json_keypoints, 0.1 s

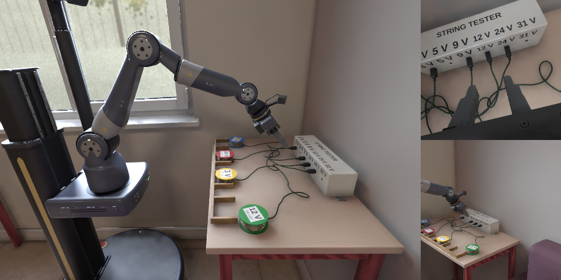R 715 27 141, 60 -1 -80, -1 -100 1, 40. Base. Camera 491 -678 444, -5 92 -38, 100 3 -5
{"arm": {"points": [642.3, 28.6, 236.3, 715.0, 57.1, 140.4, 714.4, -2.7, 140.8]}, "base": [0.0, 0.0, 0.000]}

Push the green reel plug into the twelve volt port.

{"arm": {"points": [639.0, 29.1, 240.0, 711.5, 57.6, 143.9, 710.9, -2.2, 144.3]}}
